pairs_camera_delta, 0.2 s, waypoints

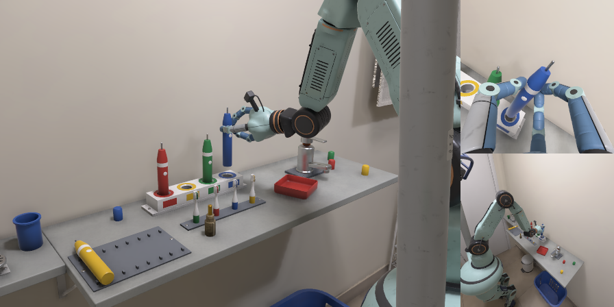R 2 -74 1118, -76 3 65, 63 -24 74, 18, tips 0 -28 146, 8 9 142, -8 8 142. Base. Camera 466, 1 -95 -31

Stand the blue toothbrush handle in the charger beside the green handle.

position x=+1 y=+10 z=+6 rotation rx=+0.5 ry=-0.2 rz=+0.6 grip=-15 thumb thumb_x=+0 thumb_y=+26 thumb_z=-12 index index_x=+1 index_y=-17 index_z=-5 middle middle_x=-4 middle_y=-16 middle_z=-3 | base forward=+0 left=+0 turn_left=+0.0
